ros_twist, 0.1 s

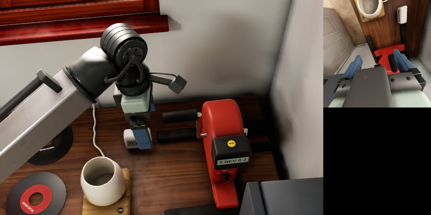R 854 464 319, 8 -6 -99, 8 99 -6, 94. Camera 912 -14 972, -3 62 -78, 100 -4 -7

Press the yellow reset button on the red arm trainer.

twist: {linear: {x: 0.001, y: -0.002, z: -0.001}, angular: {x: 0.00, y: 0.00, z: 0.00}}
gripper: {position: 0.054}
